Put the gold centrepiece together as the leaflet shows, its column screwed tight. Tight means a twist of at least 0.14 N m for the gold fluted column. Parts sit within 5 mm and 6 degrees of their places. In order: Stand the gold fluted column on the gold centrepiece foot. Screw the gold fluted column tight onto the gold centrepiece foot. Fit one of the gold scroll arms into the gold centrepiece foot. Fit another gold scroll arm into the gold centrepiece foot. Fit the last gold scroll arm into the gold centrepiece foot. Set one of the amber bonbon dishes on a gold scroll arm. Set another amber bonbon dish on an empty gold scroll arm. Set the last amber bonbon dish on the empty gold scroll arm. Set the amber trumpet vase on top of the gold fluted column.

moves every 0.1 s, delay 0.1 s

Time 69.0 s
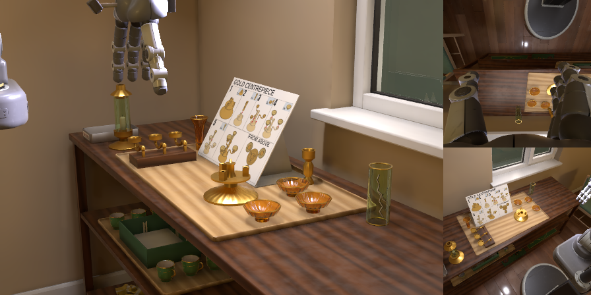C515 R461546552500600500460500592153t500408676i530590678m500590678r470590678e376440586

hold
B504500505
B513500517
B525501534
R503501503 B536502549
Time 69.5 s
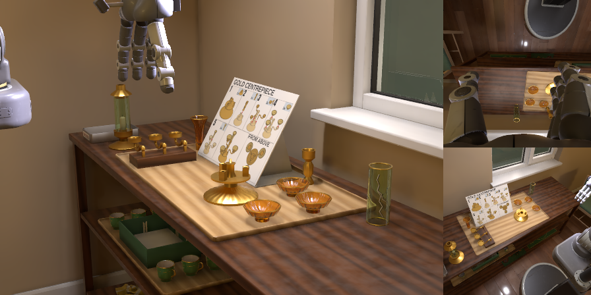C515 R468546560500600500456500590153t500408676i530590678m500590678r470590678e382440590

B544502559
R501500502 B548503563
B549503566
B547503562
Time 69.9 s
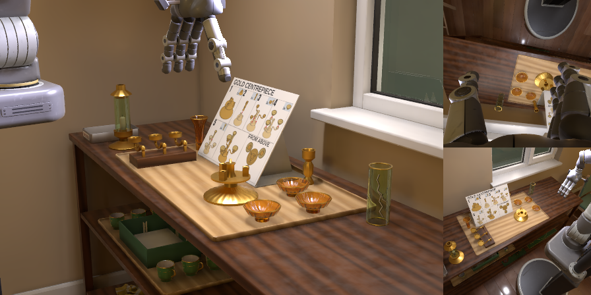C515 R490546590500600500441500581153t500408676i530590678m500590678r470590678e396441602

B541502554
B532501542
B520501527
R498499497 B508500512
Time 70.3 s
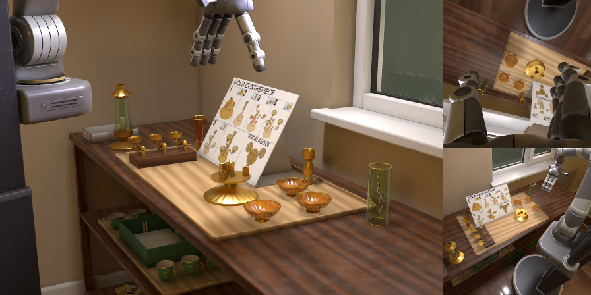C515 R505546621500600499430500571153t500408676i530590678m500590678r470590678e412441620

hold
hold
hold
hold
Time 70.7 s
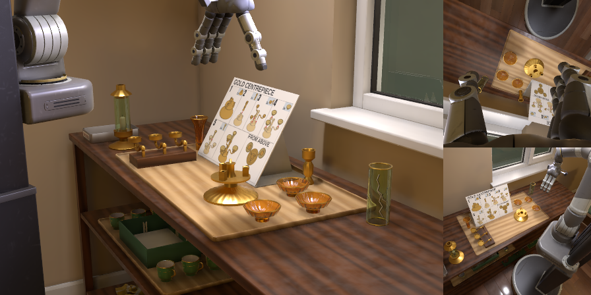C515 R505546622500600500429500571153t500408676i530590678m500590678r470590678e413440622

R500500500
hold
hold
hold
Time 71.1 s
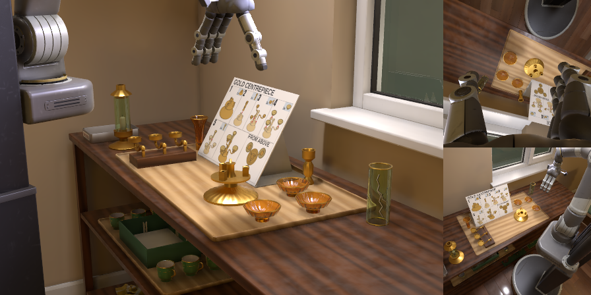C515 R505546622500600500429500571153t500408676i530590678m500590678r470590678e413440622

Ri500502499r500502499
Ri500511495r500511495
Ri500517491r500517491
Ri500523487r500523487
Ri500521487r500521487
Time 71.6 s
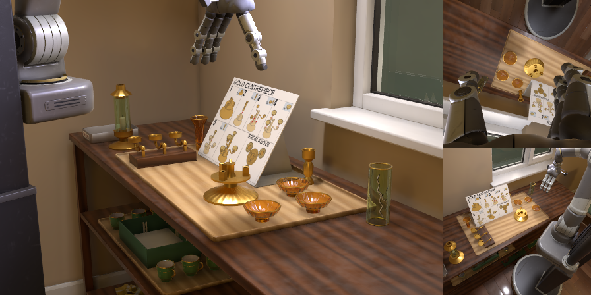C515 R505546622500600500429500571153t500408676i530599674m500590678r470599674e413440622

Ri500519487r500519487
Ri500512491r500512491
hold
hold
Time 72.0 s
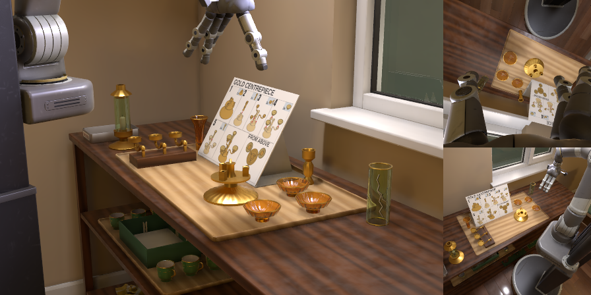C515 R505546622500600500429500571153t500407676i530622659m500590678r470622659e413440622

R506507508500509499500t500509500m500492500
R512514516500520499500t500512500m500488500
R516519521500528498500t500511500m500489500
R519521523500533498500t500509499m500490499
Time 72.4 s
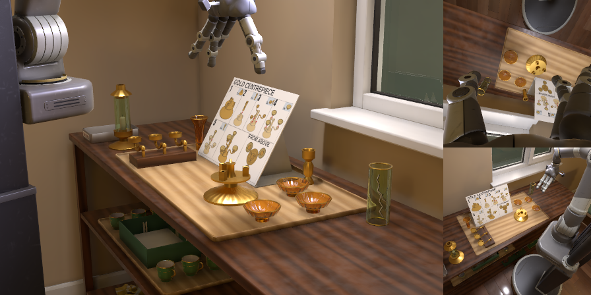C515 R507549625501600500440500580145t500414677i530623658m500583679r470623658e416441621

R519520523500535497500t500508499m500489499
R519519522499535497500t500507500m500489500
R518518522499536497500t500507500m500488500
R518517522499537497500t500507500m500487500
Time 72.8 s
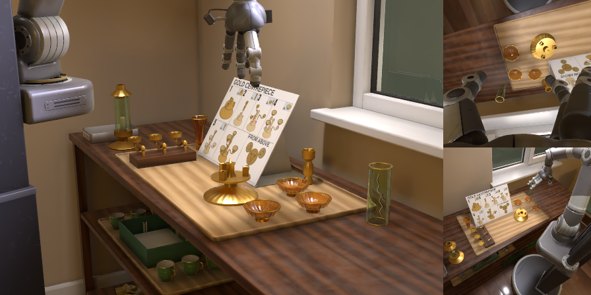C515 R517559636503600497495503600120t500425676i530623658m500568678r470623658e429446623

R518516521498537497500t500507500m500488500
R518517520498538498500t500508500m500488500
R519517521498540498500t500508499m500488500
R520517521497542498500t500509500m500488500e528517517
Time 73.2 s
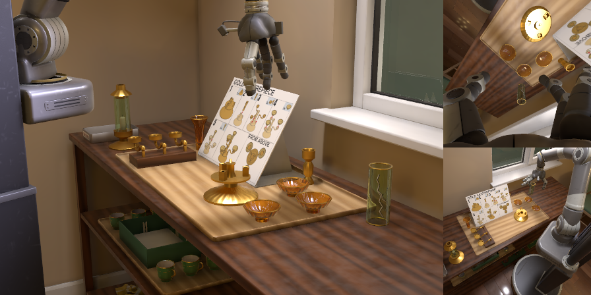C515 R524566644504600493545505589101t500432676i530623658m500555678r470623658e437450628

R520517521497542499500t500509500m500488500
R520517521497543499500t500510500m500490500
R520517521497543499500t500510500m500495500
R520517521497543500500t500510500m500496500
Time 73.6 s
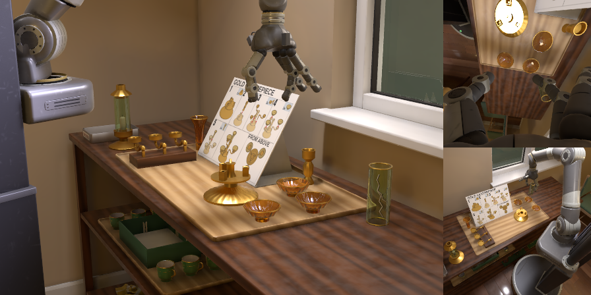C515 R534574654497599487593507535075t500443676i530623658m500540678r470623658e453462640

R520517520498542501500t500511500
R519517520498542501500t500511500
R519517520498543501500t500501500m500497500
R519518521498543501500t500508499i500499501m500485497r500499501
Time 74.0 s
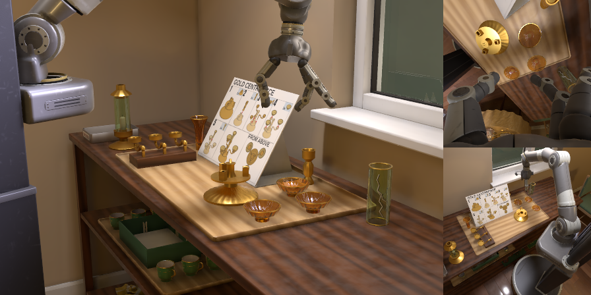C515 R541581662488598488597510478062t500453676i530623658m500538678r470623658e463473647

R519519520499543502500t500505500i500501499m500499500r500501499e523540510
R519519520500543502500m500503501e522540506
R519520519500542502500t500503500i500502498m500508501r500502498e519540505
R518521521500542502500
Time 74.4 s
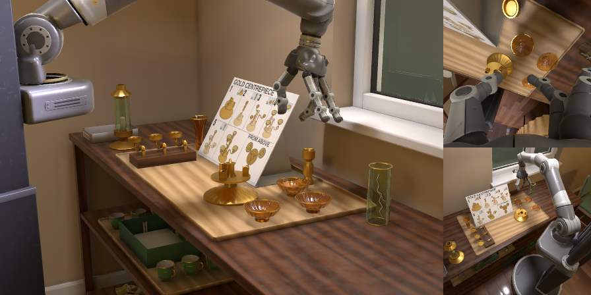C515 R551590672478597499556511418053t500459676i530623659m500535678r470623659e475495653

R517522523501543502500
R517523524502543502500i500503497r500503497
R517525524502543502500
R516528525502542501500
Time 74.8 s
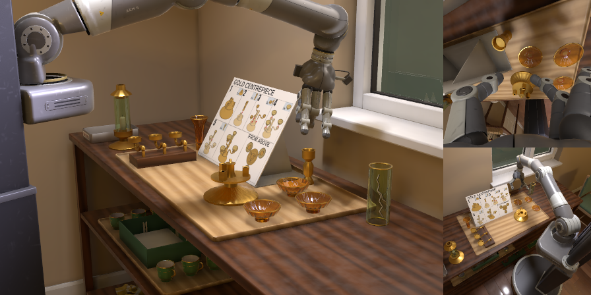C515 R558600683478596514493513401055t500460676i530622659m500538678r470622659e480511655

R515530526502540500500
R511526521502532500500
R506520514502523500500
R503511507502513499500
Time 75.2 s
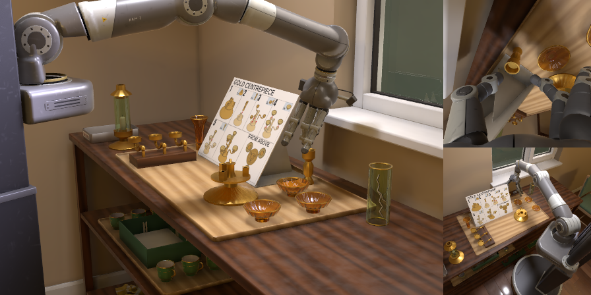C515 R564612693486596526443514419055t500460676i530622659m500538678r470622659e481516657

R501503502
R501499500500500499500
hold
hold
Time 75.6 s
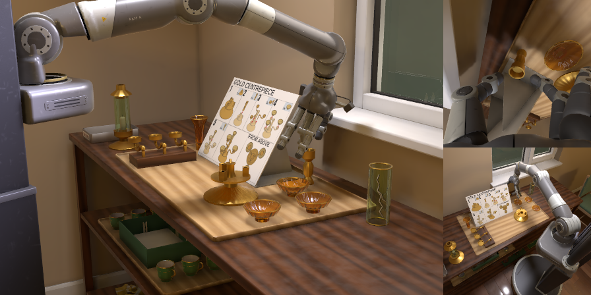C515 R565614694489595528437515424055t500460676i530622659m500538678r470622659e481516657

R497510503
R494520506t500504500i500502498m500496500r500503498
R495524507t500504499m500495499r500502498
R497520506500499499500t500512498i500499500m500482496r500499501
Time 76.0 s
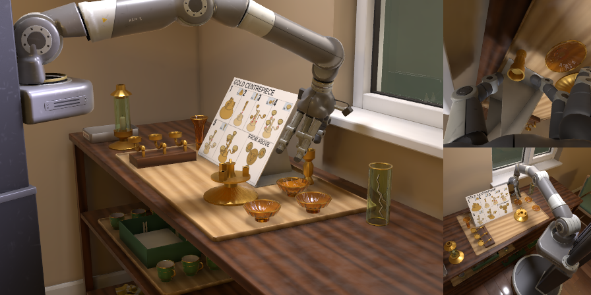C515 R563619696489595528438515423053t500461676i530622660m500536678r470623658e481518658

R498512502t500502500i500503497m500498500r500501499
Rt500511498i500501499m500485497r500497503
Rt500498501i500508493m500507502r500501499
Rt500499501i500506495m500500502
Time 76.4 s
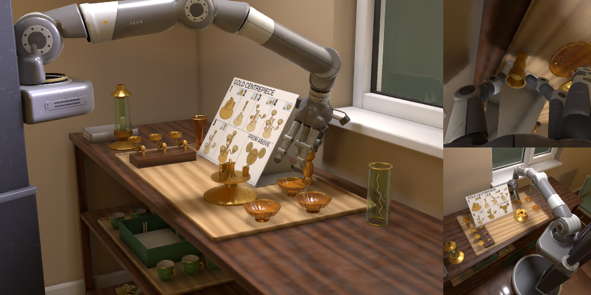C515 R562624697489595528439516423036t500467675i530619662m500526676r470622660e481519658

Rt500507499i500503497m500489498r500502498
R500500500t500519494i500496503m500471490r500498502
Rt500528489i500492506m500460481r500493505
Rt500526490i500492506m500463482r500491507
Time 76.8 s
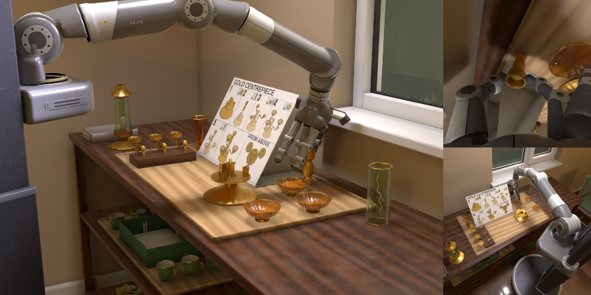C515 R562624697489595528438516423033t500469675i530621660m500525677r470621661e481519658

Rt500526491i500492506m500461482r500492506
Ri500492505r500492505
Ri500492505r500492505
Ri500492505m500461481r500492505
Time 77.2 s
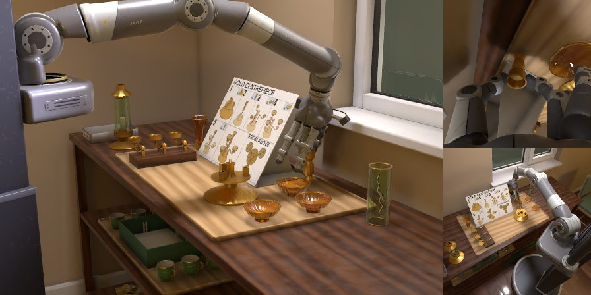C515 R563624697489595528438516423031t500471674i530611667m500526677r470610668e481519658

R500498500i500492505m500460481r500492505
R500490499500497500500i500492505r500492504
R500480495500492500500i500492504r500495503
R498474486500480500500i500491504r500496502
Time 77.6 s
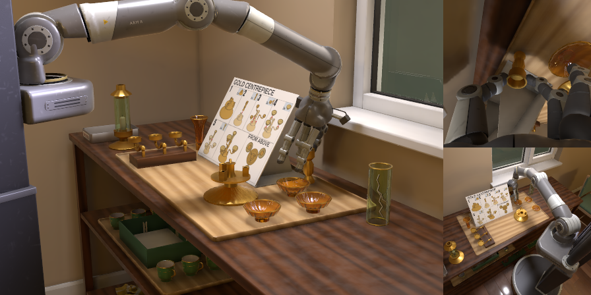C515 R563621697489595528441516421031t500471675i530602673m500525677r470600674e481518658

R495472477499467500500r500496502
R493473474499460501500r500498501
R491474476499458501500e505513491
R490475479499458501500r500499500e501506494
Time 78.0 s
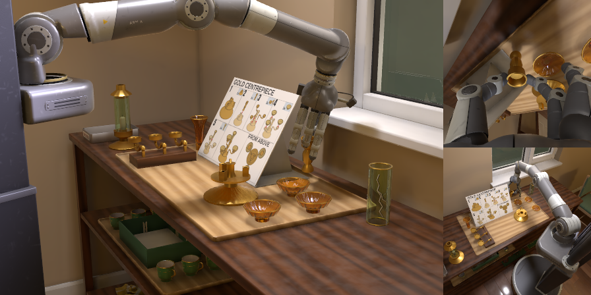C515 R561610688479596520479515403031t500471675i530595676m500525677r470597676e481520656

R489474480499457501500
R486475483499456501500
R484475486499456500500r500498500
R483475487499455500500
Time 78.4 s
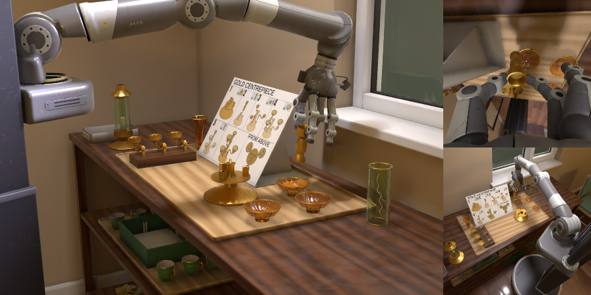C515 R556600679472596502542514410031t500471675i530595676m500525677r470596676e481516655

R483475488499455500500
R482476490499455500500
R481475492499455500500e478451497
R480476493499456500500e476452490
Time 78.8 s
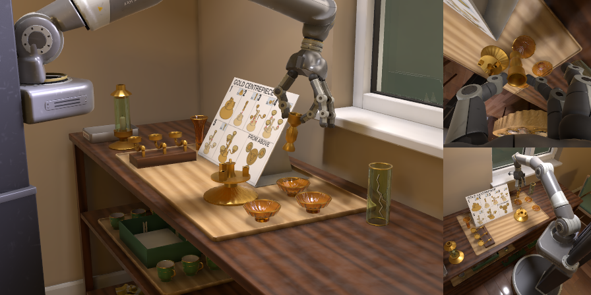C515 R548588673480596481593512465031t500471675i530595676m500525677r470594676e471489656

R480476494499456500500e474453487
R480477494500456500500
R478478495500456500500
R477479496500456499500
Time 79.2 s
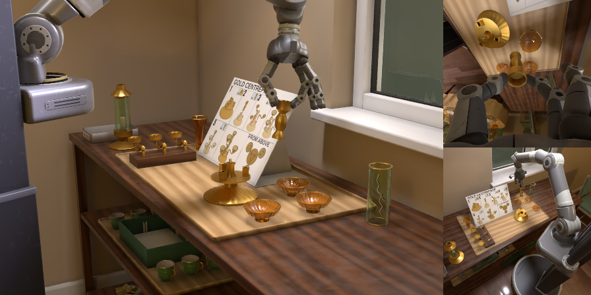C515 R541579671495596473597512523031t500471675i530595676m500525677r470594676e462473652

R476480497500457499500
R475481497500457500500
R474482497500456501500
R473484498500456501500
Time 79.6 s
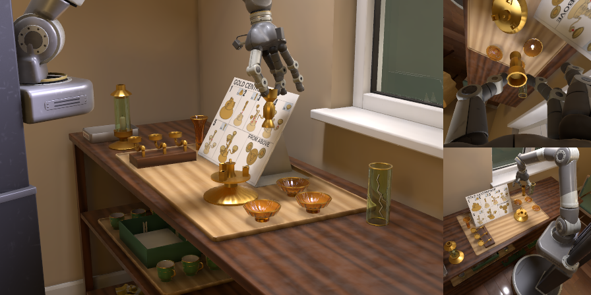C515 R531571669515596477560510579031t500471675i530595676m500525677r470594676e445456644

R472487499501457500500
R471492499501458500500e465482478
R471497499501459501500
R473505500501460501500
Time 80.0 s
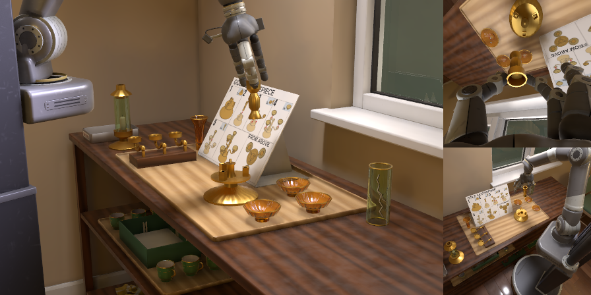C515 R519566669526596491498510600031t500471675i530595676m500525677r470594676e428445635

R476514501501461501500
R480522500500460501500
R485529499500458501500
R489535499501457502500
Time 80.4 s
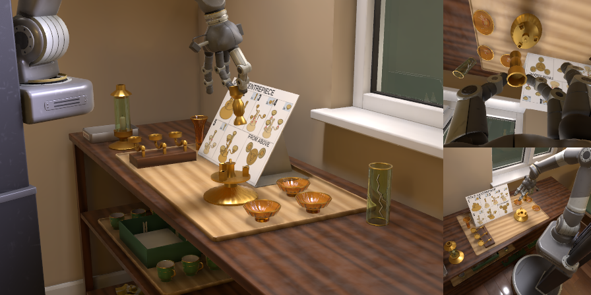C515 R507573670525596510434509575031t500471675i530595676m500525677r470594676e424444624

R493538500501458502500e539526456
R497534500501465501500
R499525499501477500500
R499518500500488500500
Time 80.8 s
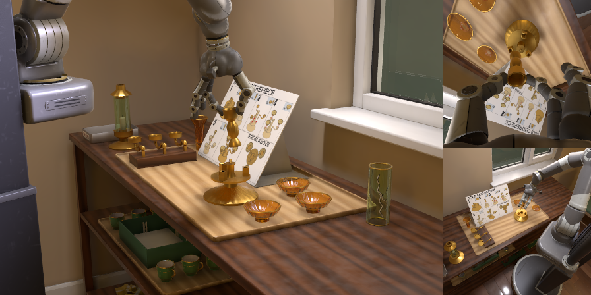C515 R504587670514597521405507531031t500471675i530595676m500525677r470594676e437453611

R499513500
R500509500500499500500
hold
R500500500
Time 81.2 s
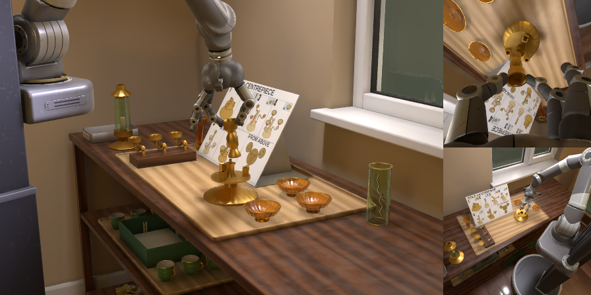C515 R504594670512597523402507520031t500471675i530595676m500525677r470594676e442457608

hold
hold
R501491500500501505500
R502483500499500511500
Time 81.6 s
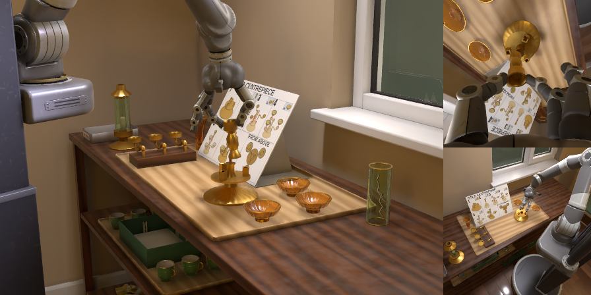C515 R504593670511597523402506520031t500471675i530595676m500525677r470594676e443458608

R501489500499500510500
R501501501500500506500
R500507501
R499507500
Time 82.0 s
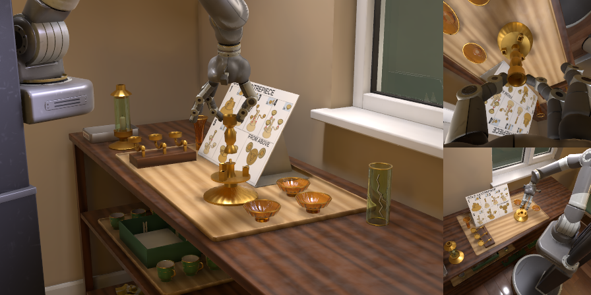C515 R504590670500597523402495521031t500471675i530595676m500525677r470594676e445460606

R499504500
R500501500
hold
hold
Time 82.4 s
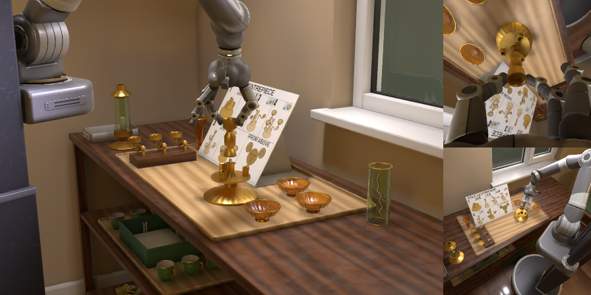C515 R504593670499597523402494520031t500471675i530595676m500525677r470594676e447462606

R500502500
R500504500499500500500
R500505500
R500505500
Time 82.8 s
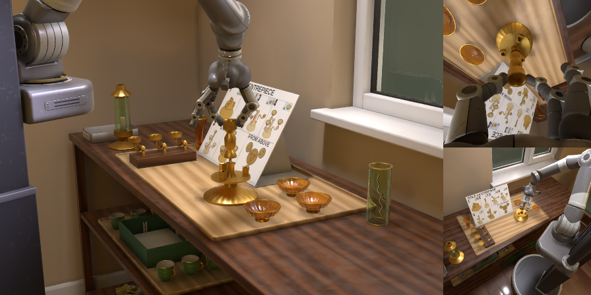C515 R504594670499598522402495520031t500471675i530595676m500525677r470594676e448462606

R499506500
R499506500
R500504500
hold
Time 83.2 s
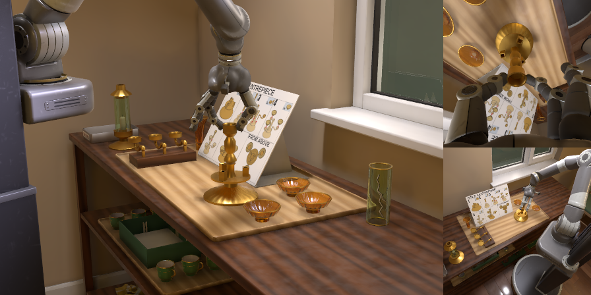C515 R504596670499598522402495521031t500471675i530595676m500525677r470594676e449463607

hold
R499500500500512500500
R499500500500526500500
R499500500499534500500
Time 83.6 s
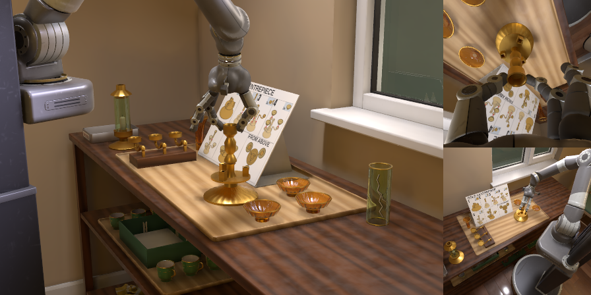C515 R504597670502598522406495533031t500471675i530595676m500525677r470594676e447461610

R499500500499537500500
R499500500499539500500
R499500500499539501500
R499500500498539503500
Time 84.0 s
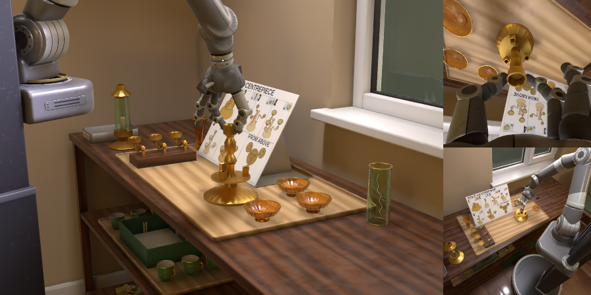C515 R504597670512598517433495574031t500471675i530595676m500525677r470594676e443455620

R499500500498539504500
R500500500498540505500
R500500500499541507500
R500500500500542507500
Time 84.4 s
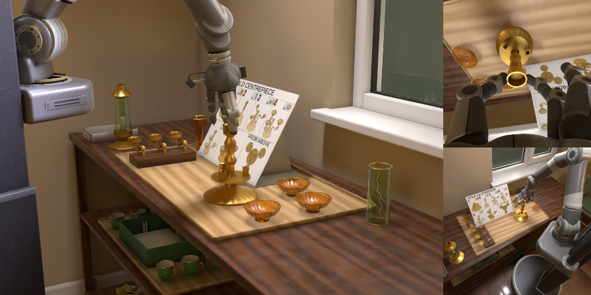C515 R504597670514599507487495599031t500471675i530595676m500525677r470594676e440452635

R500500499501544507500
R500500499502546506500
R499500499503547505500
R499500499503548504500
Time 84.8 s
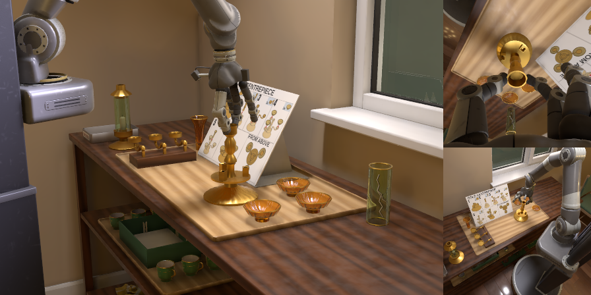C515 R505597670506600502560495580031t500471675i530595676m500525677r470594676e441453644

R498500499502550502500
R498500500501551501500
R498500500500550500500
R498500501500550500500
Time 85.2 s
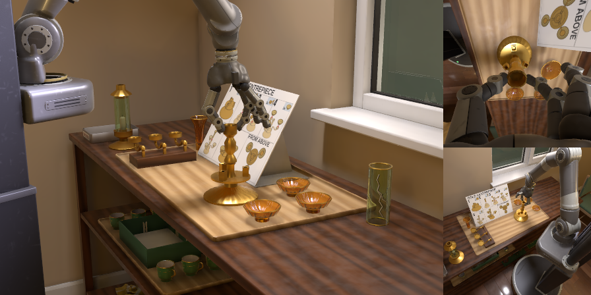C515 R505597670505600501597495525031t500471675i530595676m500525677r470594676e440453649

R498500501500550500500
R498500501500550500500
R498500501500550500500
R499500501500551500500
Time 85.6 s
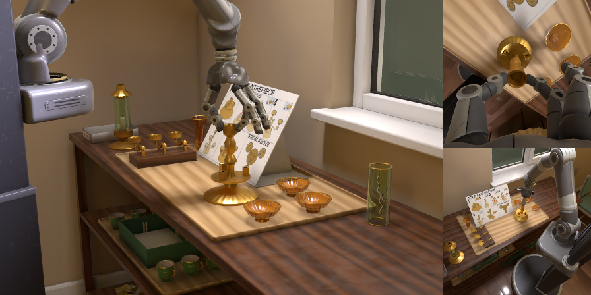C515 R504597670504600497582495443031t500471675i530595676m500525677r470594676e437454661

R499500501500551500500
R499500502500550500500e498506517
R500500502500550500500
R500500501500550500500
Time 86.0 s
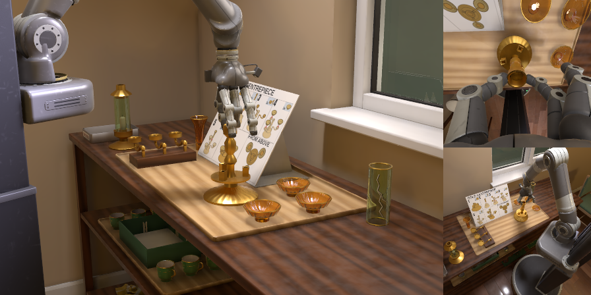C515 R504597670501600495527495404031t500471675i530595676m500525677r470594676e436455667

R500500501500550500500
R500501501500550499500
R500501501500550499500
R501500501500550500500
